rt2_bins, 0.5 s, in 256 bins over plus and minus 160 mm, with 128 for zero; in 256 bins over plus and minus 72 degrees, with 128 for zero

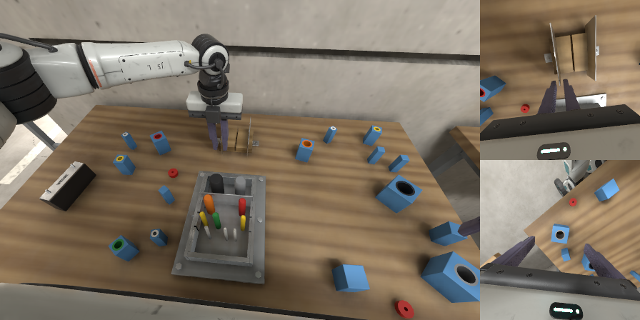R 247 -416 156, 0 0 -100, 71 70 0, 128. L 538 104 55, 0 0 -100, 1 -100 0, 18. Base. Head 5 52. Camera 145 7 485, 62 6 -78, 10 -100 0

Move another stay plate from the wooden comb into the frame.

0 128 128 128 128 128 128 0 128 128 135 128 128 128 255 128 128 128 128 128
